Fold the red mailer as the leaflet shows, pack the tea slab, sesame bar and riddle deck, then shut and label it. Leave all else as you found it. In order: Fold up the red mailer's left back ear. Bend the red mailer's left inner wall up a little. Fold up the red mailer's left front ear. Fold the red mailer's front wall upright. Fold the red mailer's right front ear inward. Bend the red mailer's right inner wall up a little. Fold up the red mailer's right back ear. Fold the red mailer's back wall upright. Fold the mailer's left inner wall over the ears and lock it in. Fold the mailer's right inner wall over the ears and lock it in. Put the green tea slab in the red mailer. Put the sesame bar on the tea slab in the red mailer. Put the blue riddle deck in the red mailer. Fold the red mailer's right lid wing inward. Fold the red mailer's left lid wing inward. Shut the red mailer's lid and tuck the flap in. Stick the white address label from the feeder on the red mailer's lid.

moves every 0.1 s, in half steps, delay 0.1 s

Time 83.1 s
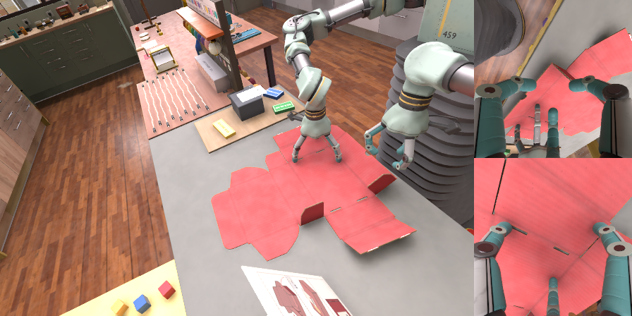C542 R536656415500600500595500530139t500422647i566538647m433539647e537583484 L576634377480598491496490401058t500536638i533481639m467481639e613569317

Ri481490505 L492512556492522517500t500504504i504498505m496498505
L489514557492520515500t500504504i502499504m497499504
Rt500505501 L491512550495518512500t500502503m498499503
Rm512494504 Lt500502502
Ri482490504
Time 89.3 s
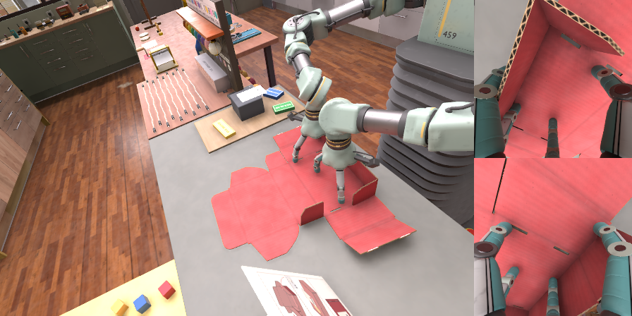C542 R536656415500600500595500531139t500422647i567539647m433539646e537583484 L547655381507600503479504402132t500574647i564462647m436463647e596582338

R502536506i495496502 L499538498
Lm499500500
Ri495497502m506494503
hold
Rt500504501i495498502m506495503 Li495502502
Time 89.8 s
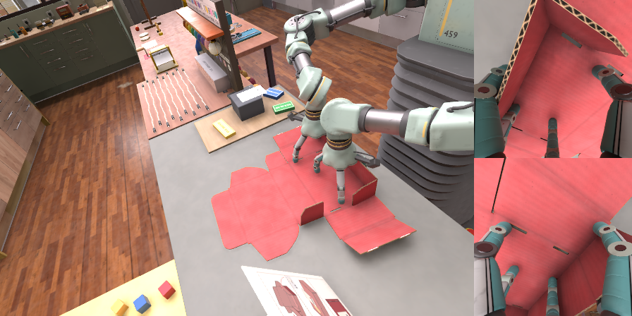C542 R537656415500600500595500531139t500421646i567538647m433538647e537584484 L547656382505600502480503402133t500575646i565463646m437463646e596582338

R500534506 Lt500498501
R500518506t500505501i496498502
R497500505t500504501m504497502 Lm498501501
R497482505i498499501m504498501 Li494502502
R493468504t500504501i497499500m505499500
R492456502t500513502i485492503m516493503 Lm497501500
R492452500t500524502i469483502m529484502 Lt500497501i494503502
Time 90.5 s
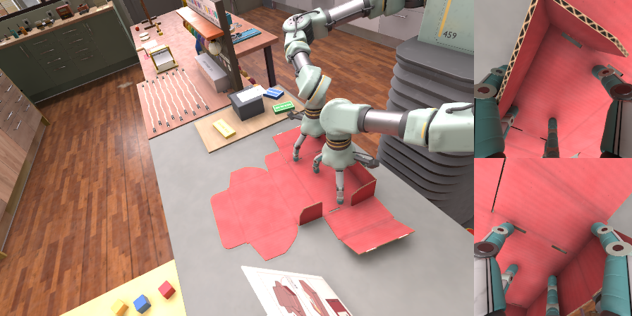C542 R536655416500600500595500531132t500425647i564537648m436535648e537582485 L546656382505600502479503402133t500575646i565463646m437463647e597582338

R492456500t500499499i501501498m498502498
R490458503500502500500t500498499i501501498m500501498 Lm497501500
R491458505t500490497i514508496m486508496
R493460506t500499499i504502498m496502498
R494460508t500503499i499500499m500500499 Lm497501500
